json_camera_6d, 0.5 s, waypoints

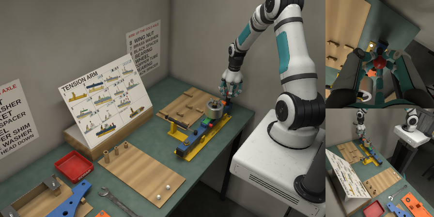R 353 -79 1451, -2 79 61, 42 56 -71, 28, tips 0 -22 146, 21 -6 146, 13 17 146, -13 17 146, -20 -7 145. Base. Camera 953, 2 -79 -61
{"arm": {"position": [0.353, -0.079, 1.451], "rotation": [0.907, -0.244, 0.343, 0.421, 0.561, -0.713], "gripper": 0.028, "thumb": [0.000, -0.022, 0.146], "index": [0.021, -0.006, 0.146], "middle": [0.013, 0.017, 0.146], "ring": [-0.013, 0.017, 0.146], "little": [-0.020, -0.007, 0.145]}, "base": [0.000, 0.000, 0.000]}

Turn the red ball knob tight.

{"arm": {"position": [0.353, -0.082, 1.450], "rotation": [0.910, -0.240, 0.337, 0.414, 0.564, -0.715], "gripper": 0.015, "thumb": [0.000, -0.022, 0.145], "index": [0.019, -0.006, 0.145], "middle": [0.012, 0.017, 0.145], "ring": [-0.011, 0.016, 0.145], "little": [-0.019, -0.006, 0.145]}, "base": [0.000, -0.001, 0.000]}
